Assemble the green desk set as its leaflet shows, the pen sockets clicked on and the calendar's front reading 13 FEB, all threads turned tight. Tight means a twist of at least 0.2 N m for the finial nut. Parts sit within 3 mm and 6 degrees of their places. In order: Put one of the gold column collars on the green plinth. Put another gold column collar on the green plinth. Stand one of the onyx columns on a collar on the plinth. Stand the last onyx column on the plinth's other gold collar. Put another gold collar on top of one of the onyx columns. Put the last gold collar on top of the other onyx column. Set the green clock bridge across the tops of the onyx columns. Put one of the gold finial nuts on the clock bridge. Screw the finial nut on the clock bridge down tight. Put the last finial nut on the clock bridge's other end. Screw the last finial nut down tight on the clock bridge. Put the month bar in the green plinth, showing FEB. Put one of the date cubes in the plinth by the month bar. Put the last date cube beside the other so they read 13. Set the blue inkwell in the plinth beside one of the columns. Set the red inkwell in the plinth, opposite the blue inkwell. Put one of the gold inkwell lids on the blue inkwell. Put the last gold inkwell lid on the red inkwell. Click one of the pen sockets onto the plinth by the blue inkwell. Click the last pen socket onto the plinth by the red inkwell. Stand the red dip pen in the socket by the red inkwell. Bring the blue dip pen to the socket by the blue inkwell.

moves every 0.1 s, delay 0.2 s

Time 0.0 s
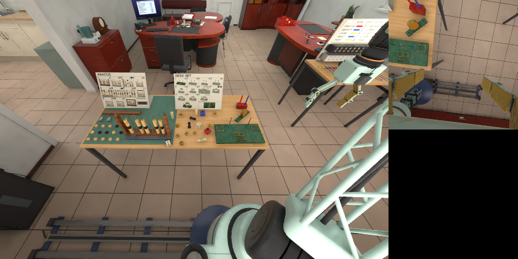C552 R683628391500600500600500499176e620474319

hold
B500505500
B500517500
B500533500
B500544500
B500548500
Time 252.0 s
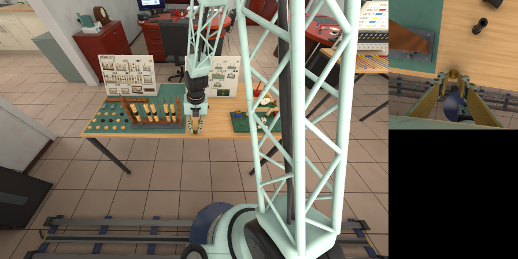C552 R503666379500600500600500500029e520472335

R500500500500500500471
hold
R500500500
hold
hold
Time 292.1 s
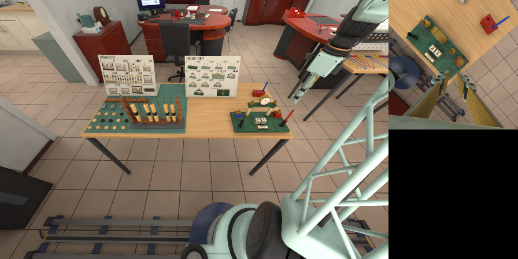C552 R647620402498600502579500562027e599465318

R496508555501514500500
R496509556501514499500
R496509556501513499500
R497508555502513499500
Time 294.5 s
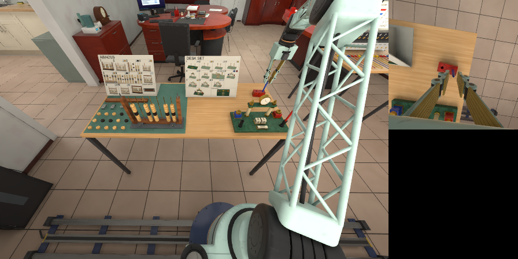C552 R643641478499600499600501501027e604518374

hold
hold
hold
R500500500500500499473
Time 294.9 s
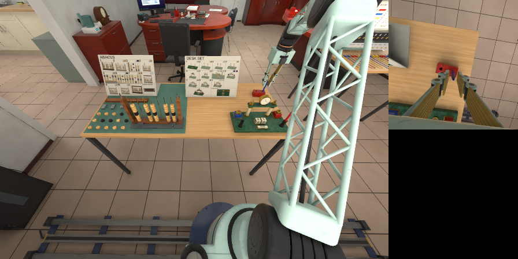C552 R643646478499600500600501501027e604520374

hold
hold
hold
hold
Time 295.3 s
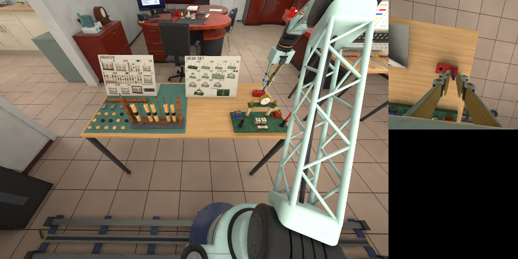C552 R643646478500600500600500501010e604519374

hold
hold
hold
R500489500
R500477500
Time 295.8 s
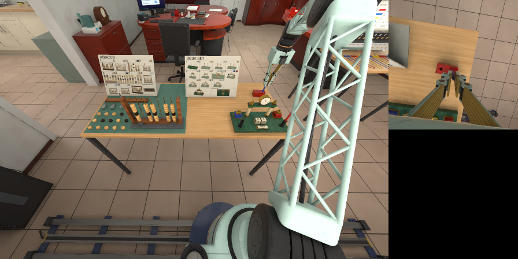C552 R643646478500600500600500501009e604520375

R500464499
R498461498
R492459489
R484460479
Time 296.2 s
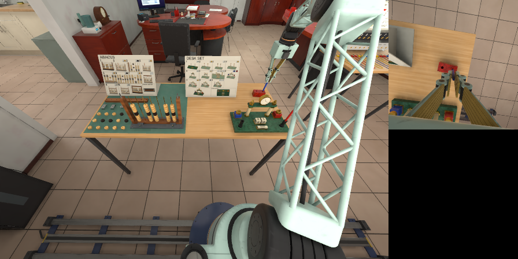C552 R643633477500600500600500501009e602514371

R477466468
R472472461
R469480457
R468483455
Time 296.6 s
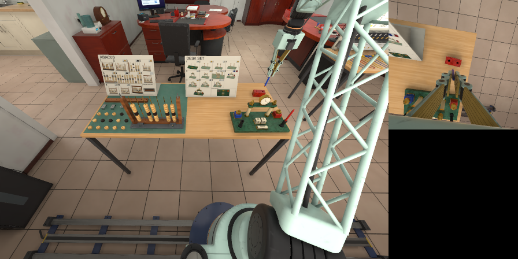C552 R634619465501600502600499501009e595495359

R467485455
R467486455
R467486455
R468486455
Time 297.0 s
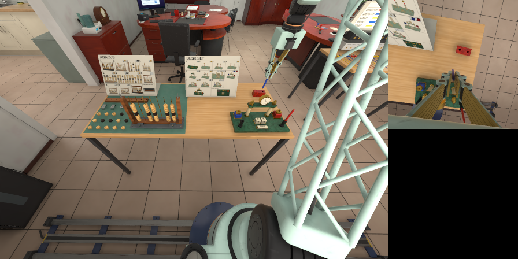C552 R622613448501600502600499501009e588481346

R468486455
R467486455
R467486455
R468486455
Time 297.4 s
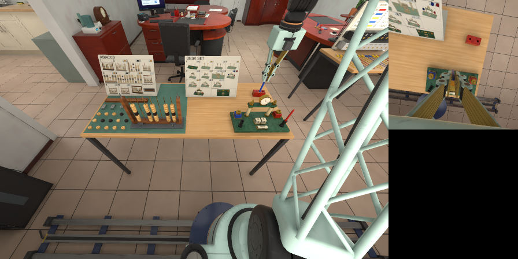C552 R608607429501600502600499501009e579467330

R467487456
R467488456
R467494455
R468502455
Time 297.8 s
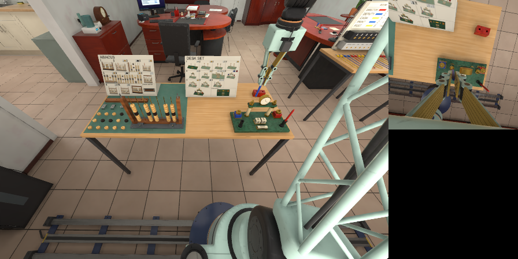C552 R594601410502600502600498501009e570456312

R473519462498500502500
R478534470
R487545482
R493546490
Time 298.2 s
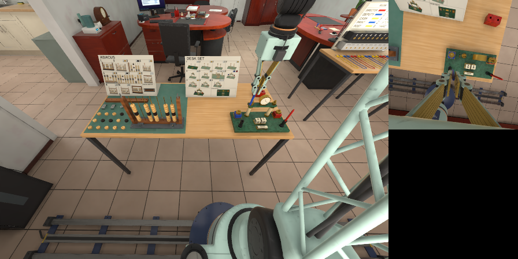C552 R581605393501600502600499501009e564450299

R498538497
R499525499
R500511499
R500503500
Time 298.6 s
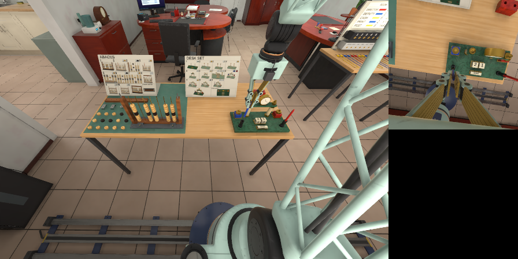C552 R578624389500600499600500501009e565454309

hold
hold
R499503500503500500500
R499507500505500500500
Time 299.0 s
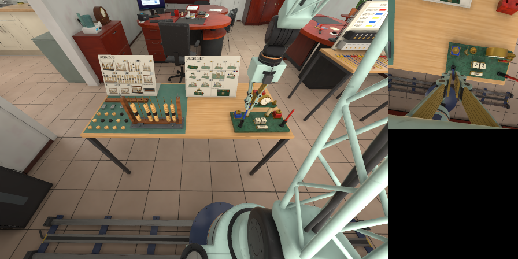C552 R578624389500600500600500501009e565454309

R500509499506500500500
R501508500505500500500
R500508500503500500500
R500510500
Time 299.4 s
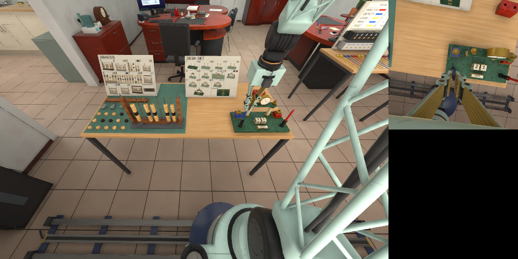C552 R578628389500600507600500501009e565453308

R500518500
R500526500
R500530500
R500526500
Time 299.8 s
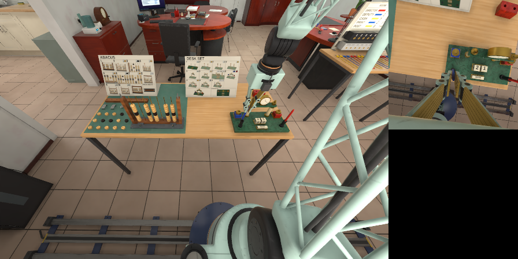C552 R578631389499600509600500501009e565454309

R500519500
hold
hold
hold
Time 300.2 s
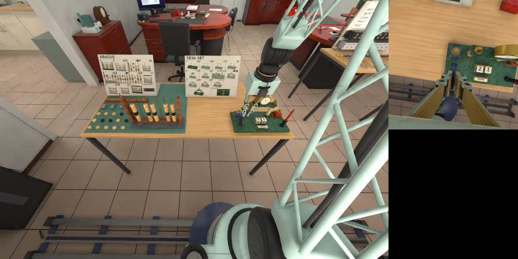C552 R578638389500600508600500501009e566457315

R500500500500500500514
hold
hold
hold
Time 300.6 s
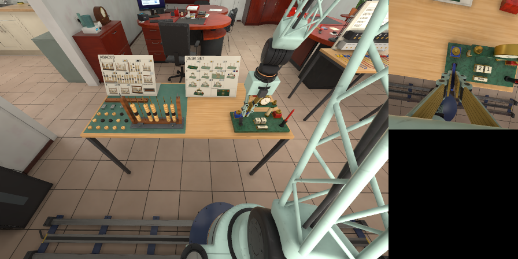C552 R578638389500600508600500501016e566457315

R500498500
R500489499
R500477498
R500465497
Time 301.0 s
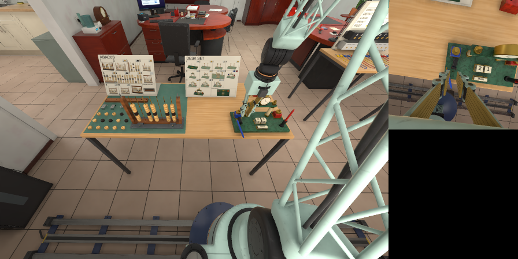C552 R578638389500600508600500501023e566457315

R500459496
R499458489498500500500
R497460481495500500500
R495463475494500500500
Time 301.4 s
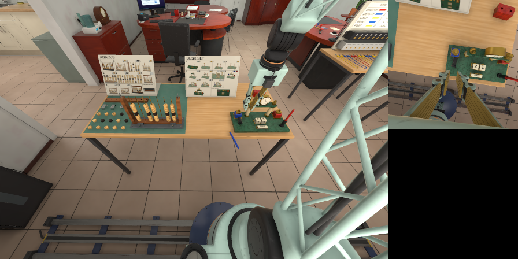C552 R578622387500600509600500501023e564451303

R495466473494500500500
R496474478
R498484486496500501500
R499493493
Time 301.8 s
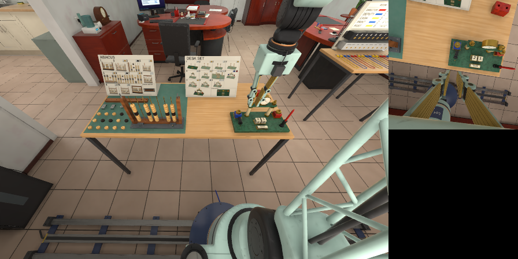C552 R576607377501600503600499501023e561446287

hold
hold
hold
hold
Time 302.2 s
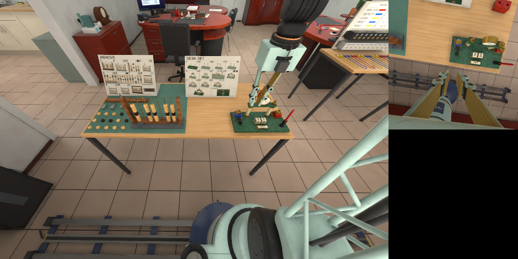C552 R576604374500600501600500501023e560445283

hold
hold
hold
hold
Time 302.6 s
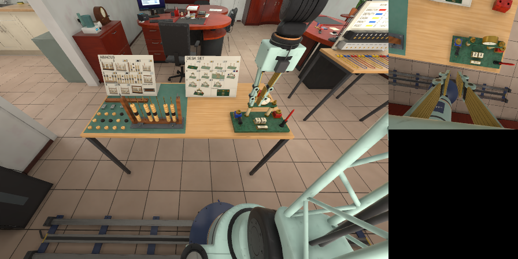C552 R576604374500600500600500501023e560445283

hold
R501500500
hold
R501500500 B500501500
R502500500 B500502500
R502500500 B500502500
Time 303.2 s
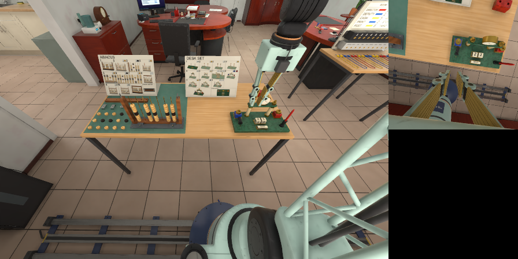C552 R576604374500600500600500501023e560445283

R503500500 B500503500
R503500500 B500503500
R503500500 B500504500
R504500500 B500504500
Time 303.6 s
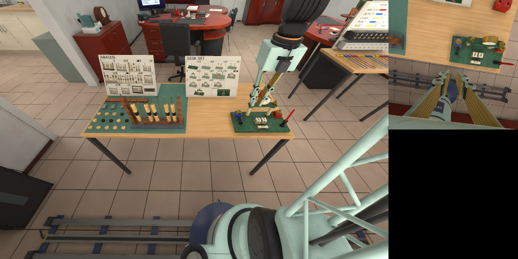C552 R577604374499600500600501501023e561445284

R504500500 B500504500
R505500500 B500505500
R506500500 B500505499
R506500500 B500506499
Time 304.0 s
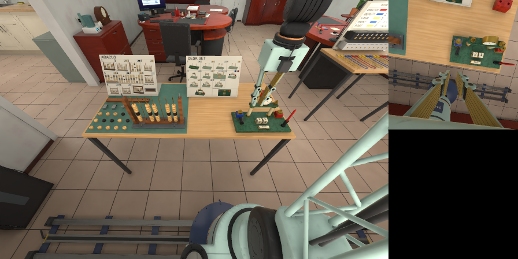C552 R578604374499600500600501501023e561445284

R506500500 B500506500
R505500500 B500507500
R507500500 B500507500
R508500500 B500507500
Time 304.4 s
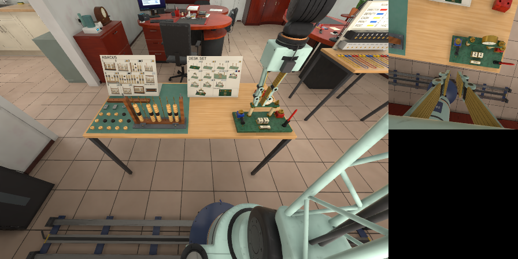C552 R581604374499600500600501501023e562445284

R508500500 B500508500
R508500500 B500508500
R508500500 B500509499
R509500500 B500509499
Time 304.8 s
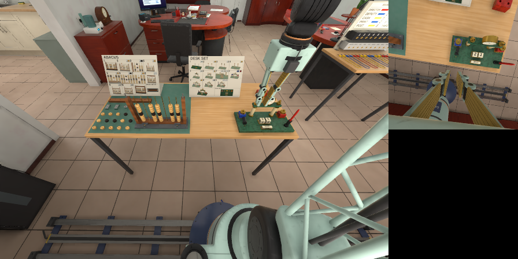C552 R584604374499600500600501501023e563445284

R509500500 B500510500
R509500500 B500510500
R509500500 B500510500
R510500500 B500510500
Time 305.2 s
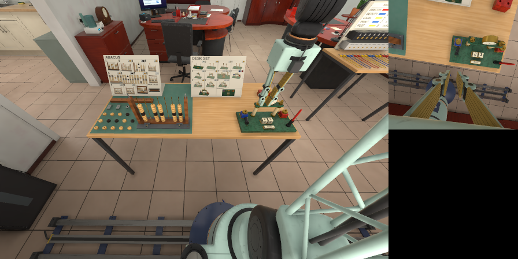C552 R588604374499600500600501501023e565445285

R511500500 B500511500
R511500500 B500511499
R511500500 B500512499
R512500500 B500512500
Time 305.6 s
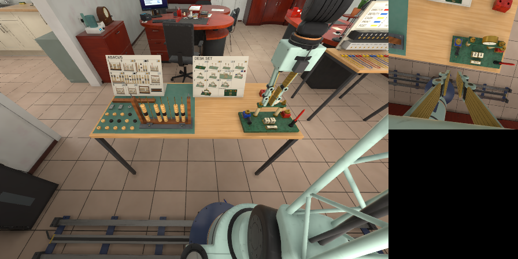C552 R592604374499600500600501501023e566446285

R512500500 B500513500
R512500499 B500513500
R512500500 B500513499
R513500500 B500513499
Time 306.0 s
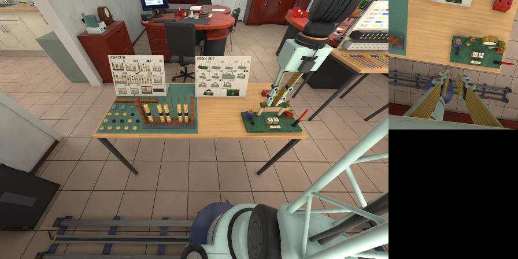C552 R598604374499600500600501501023e568446286

R514500500 B500513499
R513500500 B500514500
R513500500 B500514500
R513500499 B500515500
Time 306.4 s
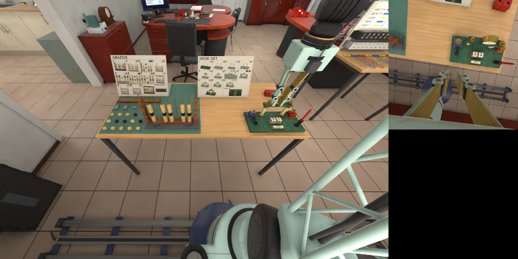C552 R603604374499600500600501501023e570446287

R515500499 B500515499
R514500500 B500515499
R515500500 B499515500
R515500500 B499516500
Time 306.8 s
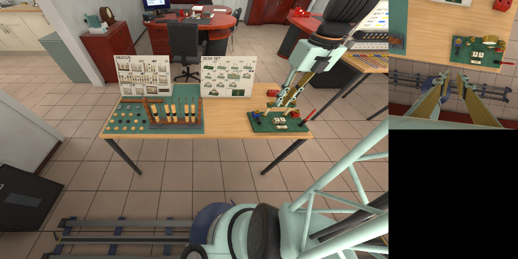C552 R609604373499600500600501501023e572447288

R515500500 B500516499
R515501501 B500516499
R516500499 B500516500
R516500500 B500516500
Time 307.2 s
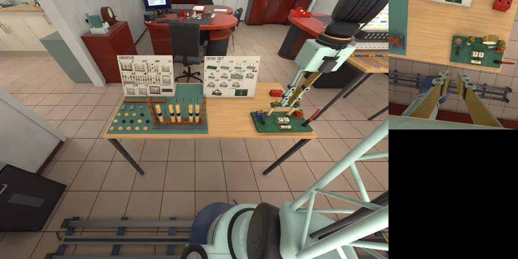C552 R615604373499600500600501501023e575448289

R516500500 B500517499
R516500500 B500517499
R515500500 B500517500
R517500499 B500517500
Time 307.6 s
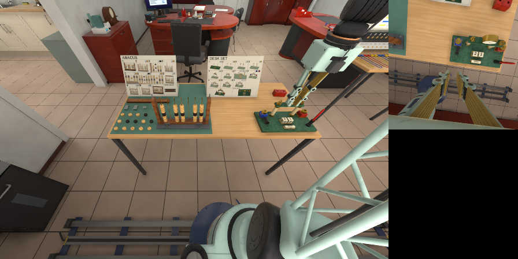C552 R621604373499600500600501501023e578448290

R517500500 B500517499
R517500500 B499517499
R517500500 B499518499
R517500499 B500518500
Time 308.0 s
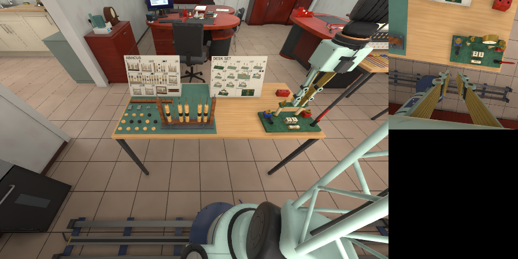C552 R629604373499600500600501501023e581450291

R516501501 B500518500
R517500500 B500518500
R517500500 B500518499
R517501500 B500518499
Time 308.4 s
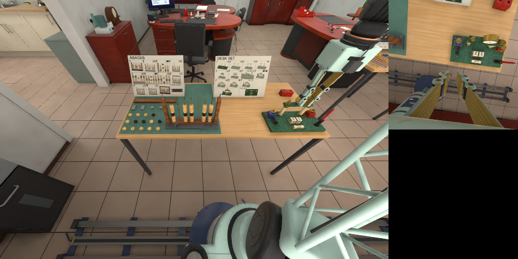C552 R637604373499600500600501501023e585451293

R518500499 B500518499
R518500500 B500518499
R518499500 B499518500
R517500500 B499518500
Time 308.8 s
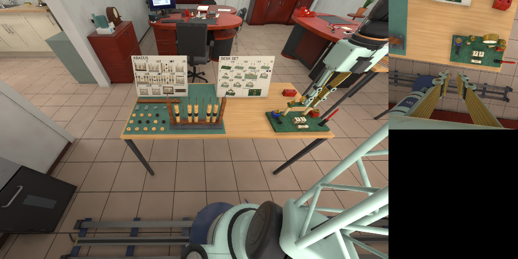C552 R644604373499600500600501501023e589452294

R517500499 B500518499
R517501500 B500518499
R518500500 B500518500
R517500500 B500519500
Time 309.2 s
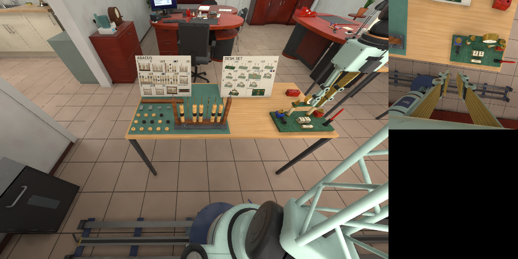C552 R651604373499600500600501501023e593453295

R518500500 B499519499
R517500499 B499518499
R517500500 B500518499
R517501500 B500518500
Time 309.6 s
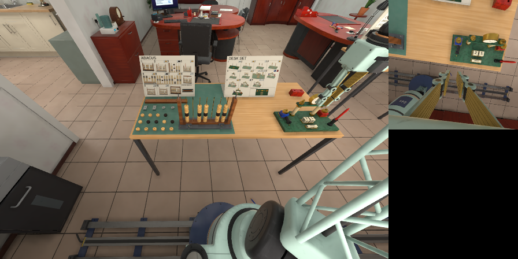C552 R659604373499600500600501501023e597455297

R517500499 B500518500
R517500500 B500518499
R517500501 B499518499
R517500500 B499517499
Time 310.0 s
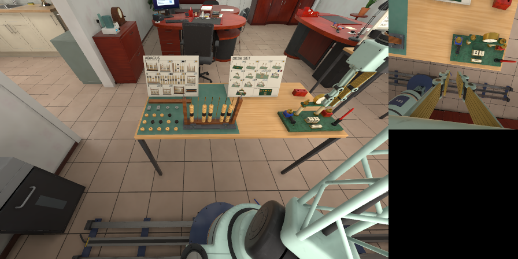C552 R666604373499600500600501501023e601456298

R517501499 B500517500
R517500500 B500517500
R516499500 B500518500
R516500500 B500517499
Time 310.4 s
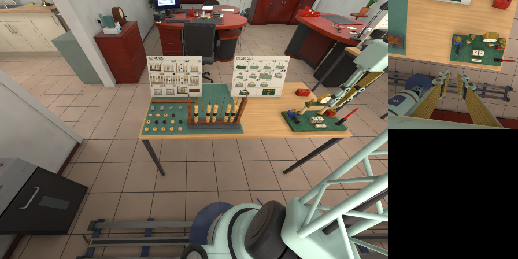C552 R673604373499600500600501501023e605458299

R517501500 B499517499
R517500499 B499517499
R515500500 B500517500
R515500500 B500516500
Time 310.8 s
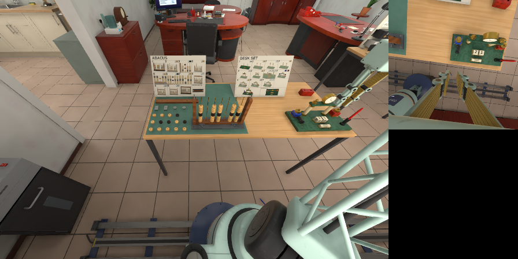C552 R681604372499600500600501501023e609461300

R516500499 B500516499
R516501500 B500516499
R515501501 B499516500
R515500500 B499515500
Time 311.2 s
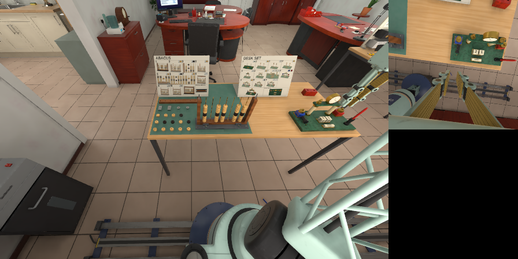C552 R688604372499600500600501501023e613463301

R515499500 B500515499
R514500500 B500515499
R513501499 B499515500
R513500500 B499515500
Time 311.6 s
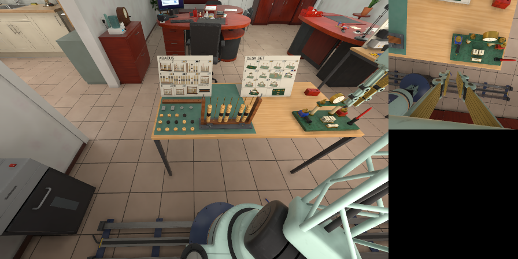C552 R693604372499600500600501501023e617464302

R514500500 B500514499
R514500500 B500514499
R514500500 B500513500
R512500500 B500513500
